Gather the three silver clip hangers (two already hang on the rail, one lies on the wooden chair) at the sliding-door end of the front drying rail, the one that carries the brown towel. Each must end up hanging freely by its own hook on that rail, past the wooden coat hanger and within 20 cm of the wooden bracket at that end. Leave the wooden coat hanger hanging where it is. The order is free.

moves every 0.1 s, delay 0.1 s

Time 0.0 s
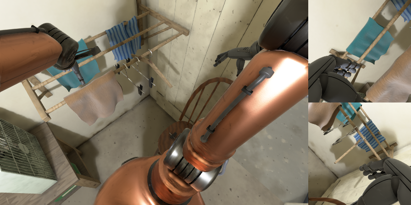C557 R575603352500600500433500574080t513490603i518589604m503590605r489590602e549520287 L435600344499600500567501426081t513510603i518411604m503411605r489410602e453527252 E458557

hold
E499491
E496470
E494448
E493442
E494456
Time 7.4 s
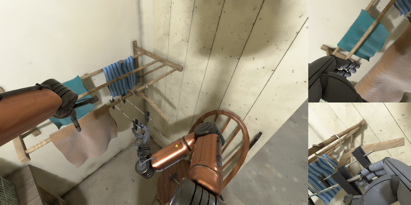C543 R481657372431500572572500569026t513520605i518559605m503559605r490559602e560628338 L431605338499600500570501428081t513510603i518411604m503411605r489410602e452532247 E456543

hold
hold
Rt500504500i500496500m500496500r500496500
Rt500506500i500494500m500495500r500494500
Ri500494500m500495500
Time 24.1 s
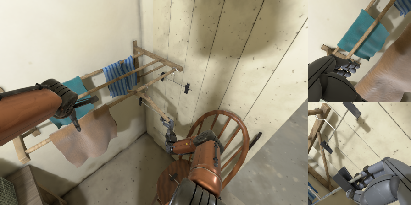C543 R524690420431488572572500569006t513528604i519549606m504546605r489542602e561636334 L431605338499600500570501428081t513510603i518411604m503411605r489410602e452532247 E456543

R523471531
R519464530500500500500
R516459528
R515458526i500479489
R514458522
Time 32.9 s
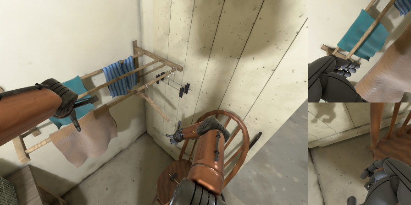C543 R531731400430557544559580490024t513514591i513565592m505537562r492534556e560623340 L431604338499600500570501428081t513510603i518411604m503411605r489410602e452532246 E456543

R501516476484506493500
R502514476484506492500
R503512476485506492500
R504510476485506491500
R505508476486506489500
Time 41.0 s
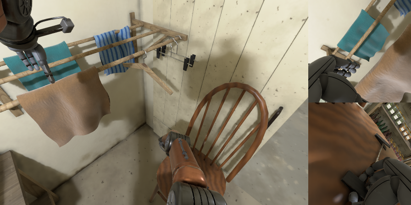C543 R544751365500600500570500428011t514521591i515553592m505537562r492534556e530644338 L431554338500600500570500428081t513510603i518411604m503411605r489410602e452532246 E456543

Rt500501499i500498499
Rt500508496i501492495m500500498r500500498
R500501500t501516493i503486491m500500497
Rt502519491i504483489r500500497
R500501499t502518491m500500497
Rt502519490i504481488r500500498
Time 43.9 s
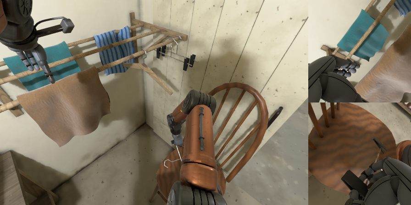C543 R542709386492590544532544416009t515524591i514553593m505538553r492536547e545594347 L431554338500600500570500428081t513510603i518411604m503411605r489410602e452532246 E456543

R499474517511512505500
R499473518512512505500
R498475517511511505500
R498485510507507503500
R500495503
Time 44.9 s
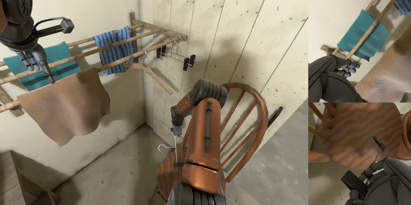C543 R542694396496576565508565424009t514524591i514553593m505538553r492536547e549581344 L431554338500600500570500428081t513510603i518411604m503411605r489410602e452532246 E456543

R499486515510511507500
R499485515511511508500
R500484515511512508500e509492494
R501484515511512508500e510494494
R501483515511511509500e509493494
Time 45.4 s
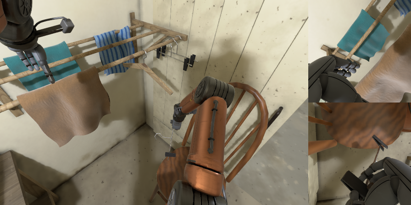C543 R542686405502561579483578440009t514524591i515553593m505538553r492536547e552576342 L431554338500600500570500428081t513510603i518411604m503411605r489410602e452531246 E456543

R501482514510511509500e507492495
R501480514510511509500e506492495
R502480513510511510500
R502479513510511510500
R502478513511511510500
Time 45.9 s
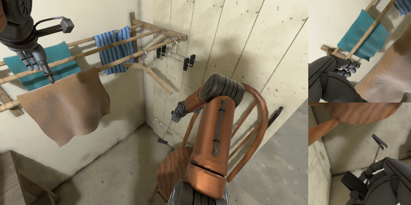C543 R543674414511544589456582464009t514523591i515553593m505538553r492536547e556571338 L431554338500600500570500428081t513510603i518411604m503411605r489410602e452532246 E456543

R502478512511510510500
R503477511510510511500
R503475511510510511500e506492493
R503475510510509511500e505492493
R503474509510508512500e507493493
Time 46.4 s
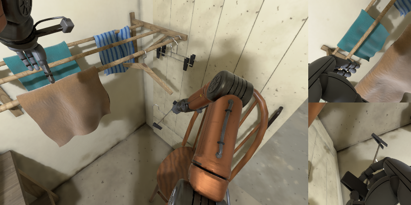C543 R544661421521530593435576490009t513523591i515553593m505538553r492536547e559567334 L431554338500600500570500428081t513510603i518411604m503411605r489410602e452532246 E456543

R504473509511508512500e509493492
R504473508511508512500e509494492
R504474506510508513500e509495492
R504472506510508513500e509494491
R504471505510507513500
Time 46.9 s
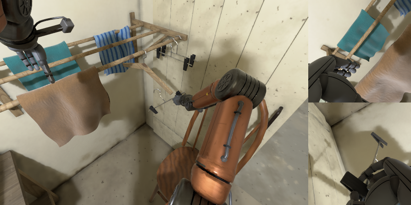C543 R547647425529519594421560512009t513523591i515553592m505538553r492536547e563564331 L431554338500600500570500428081t513510603i518411604m503411605r489410602e452532246 E456543

R504470504511506513500
R505469504511506513500
R504469503511505514500
R504470501511505514500
R505469500511504513500
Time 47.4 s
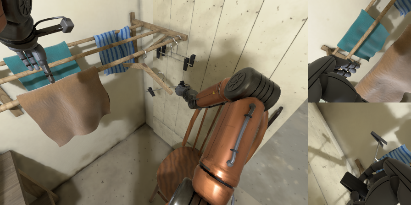C543 R550629427537508593411531533009t513523591i515553592m505538553r492536547e568560325 L431554338500600500570500428081t513510603i518411604m503411605r489410602e452532246 E456543

R505468499511504513500
R505468498511503514500
R504470498511502513500
R503481498507501508500
hold
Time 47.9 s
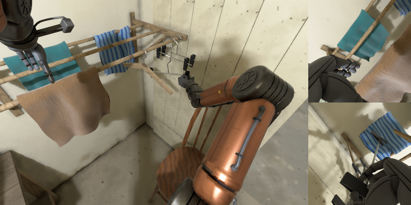C543 R552614426541500591409505541009t513523591i515553592m505538553r492536547e570557321 L431554338500600500570500428081t513510603i518411604m503411605r489410602e452532246 E456543

R500499500
hold
R500497500500501501500
R499486502500503507500
R496474505500504511500
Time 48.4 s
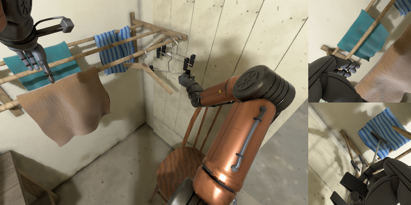C543 R552613426542500591409503542009t513523591i515553592m505538553r492536547e569556321 L431554338500600500570500428081t513510603i518411604m503411605r489410602e452532246 E456543

R495469506500504509500
R493471507500502505500
R490481510
R486492514
R486501515
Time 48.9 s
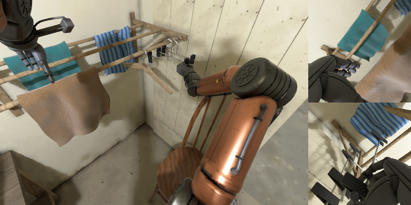C543 R547600432545505589411493546009t513523591i515553592m505538553r492536547e565551320 L431554338500600500570500428081t513510603i518411604m503411605r489410602e452532246 E456543

R487506513
R491509508
R495511505
R497511502t505519490
R499510501e505510505
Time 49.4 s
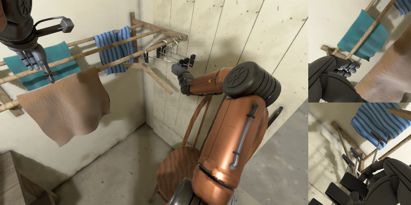C543 R543605436545505589411493546009t513523591i515553592m505538553r492536547e564557325 L431554338500600500570500428081t513510603i518411604m503411605r489410602e452532246 E456543

R499507500
hold
hold
hold
Rt502515494i503485491
Rt501505498i501494497
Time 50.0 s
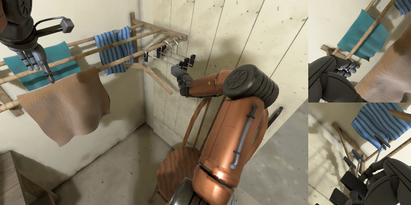C543 R542607436545505589411493545009t514523591i515553592m505538553r492536547e565558326 L431554338500600500570500428081t513510603i518411604m503411605r489410602e452532246 E456543

Rt500499500i500501500
Rt499496501i498503500
Rt499494501i499505500
Rt499492500i499509499m500499504r500499504
Rt499497499i499507499m500499506
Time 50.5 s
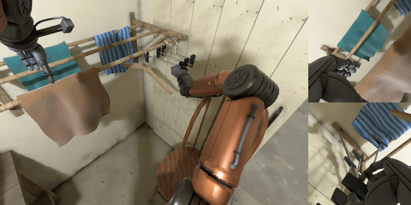C543 R543607436545505589411493546018t514517592i514558592m505537554r492536548e565558326 L431554338500600500570500428081t513510603i518411604m503411605r489410602e452532246 E456543

R500499500i500503499m500499506r500500505
R500500499m500500505r500499505
R497506493t500501499
R496513487m500500502r500499503
R501519482
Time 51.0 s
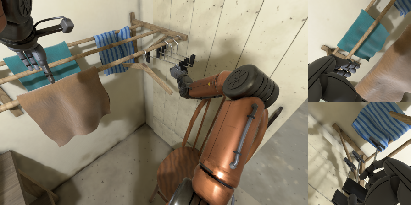C543 R542609434545505589411493545019t513517591i514562591m505537561r492534554e565558326 L431554338500600500570500428081t513510603i518411604m503411605r489410602e452532246 E456543

R510521479m500500501
R522519476
R531516475
R537512474
R538508475
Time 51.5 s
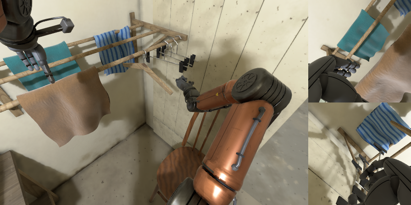C543 R554620421545505589411493545019t513517590i514562591m505536562r492534555e572559321 L431554338500600500570500428081t513510603i518411604m503411605r489410602e452532246 E456543

R524504484
R508501495
hold
hold
hold
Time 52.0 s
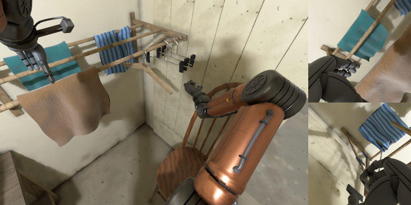C543 R561621417545505589411493545019t513517590i514562591m505536562r492534555e574558318 L431554338500600500570500428081t513510603i518411604m503411605r489410602e452532246 E456543

hold
hold
hold
hold
hold
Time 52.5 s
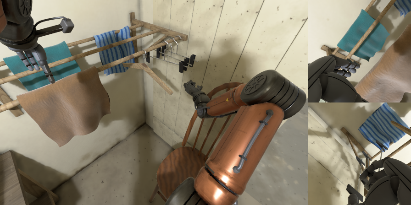C543 R560621417545505589411493545019t513517590i514562591m505536562r492534555e574558318 L431554338500600500570500428081t513510603i518411604m503411605r489410602e452532246 E456543

hold
hold
hold
hold
hold
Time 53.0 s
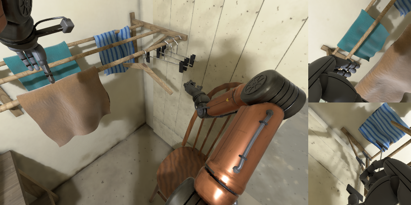C543 R560621417545505589411493545019t513517590i514562591m505536562r492534555e574558318 L431554338500600500570500428081t513510603i518411604m503411605r489410602e452532246 E456543

done
